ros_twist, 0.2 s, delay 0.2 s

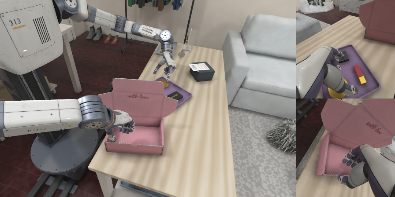R 548 -86 109, 10 -6 -99, 1 100 -6, 34, tips 15 22 124, 21 71 126, 4 71 125, -12 72 122, -28 74 109. L 539 358 97, -22 -48 -85, -91 41 0, 60, tips 15 4 124, 16 -97 125, 6 -44 74, -10 -40 66, -22 -39 59. Base. Camera 786 -385 638, -29 68 -68, 90 44 6

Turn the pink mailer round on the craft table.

right_twist: {linear: {x: 0.037, y: -0.007, z: 0.001}, angular: {x: 0.06, y: 0.17, z: 0.71}}
right_gripper: {position: 0.034}
right_thumb: {thumb_x: 0.000, thumb_y: 0.000, thumb_z: 0.000}
right_index: {index_x: 0.000, index_y: 0.000, index_z: 0.000}
right_middle: {middle_x: 0.000, middle_y: 0.000, middle_z: 0.000}
right_ring: {ring_x: 0.000, ring_y: 0.000, ring_z: 0.000}
right_little: {little_x: 0.000, little_y: 0.000, little_z: 0.000}
left_twist: {linear: {x: 0.000, y: 0.000, z: 0.000}, angular: {x: 0.00, y: 0.00, z: 0.00}}
left_gripper: {position: 0.059}
left_thumb: {thumb_x: 0.000, thumb_y: 0.000, thumb_z: 0.000}
left_index: {index_x: 0.000, index_y: 0.000, index_z: 0.000}
left_middle: {middle_x: 0.000, middle_y: 0.000, middle_z: 0.000}
left_ring: {ring_x: 0.000, ring_y: 0.000, ring_z: 0.000}
left_little: {little_x: 0.000, little_y: 0.000, little_z: 0.000}
cmd_vel: {linear: {x: 0.000, y: 0.000}, angular: {z: 0.00}}
